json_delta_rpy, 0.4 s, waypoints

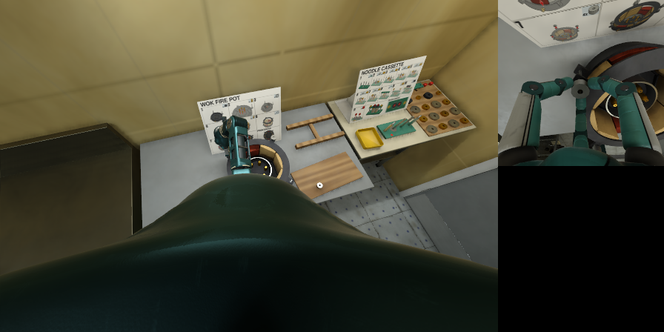R 534 97 135, 0 -1 -100, -44 -90 1, 27, tips 0 -23 151, 18 11 151, -19 11 152. Base. Camera 89 -1 911, 41 -1 -91, -2 -100 0

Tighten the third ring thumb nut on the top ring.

{"arm": {"position": {"x": 0.0, "y": 0.9, "z": 0.0}, "rotation": {"roll": 0.5, "pitch": 0.4, "yaw": 56.0}, "grip": 0.28, "thumb": {"thumb_x": 0.0, "thumb_y": -4.9, "thumb_z": 1.0}, "index": {"index_x": 5.4, "index_y": 2.6, "index_z": 1.0}, "middle": {"middle_x": -6.0, "middle_y": 3.5, "middle_z": 0.7}}}
